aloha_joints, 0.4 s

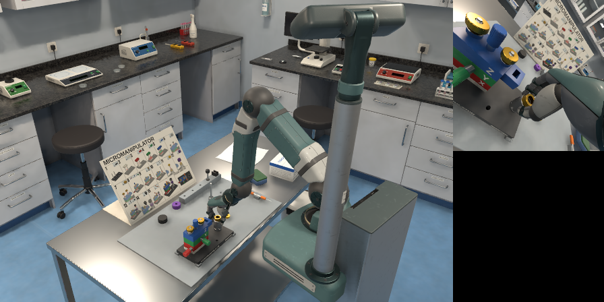R joints -2 49 127 -34 -7, 519 31 81, 3 -7 -100, 99 14 2, 24, tips 15 27 124, 24 66 125, 6 66 125. Torso joints 840. Base. Camera -471 875 1125, 65 -58 -49, -67 -74 0
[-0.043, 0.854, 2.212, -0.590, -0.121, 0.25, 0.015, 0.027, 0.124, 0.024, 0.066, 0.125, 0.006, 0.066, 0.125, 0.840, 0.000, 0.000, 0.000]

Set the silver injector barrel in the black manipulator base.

[-0.044, 0.859, 2.211, -0.593, -0.121, 0.30, 0.015, 0.024, 0.124, 0.024, 0.069, 0.125, 0.006, 0.069, 0.125, 0.840, 0.000, 0.000, -0.001]
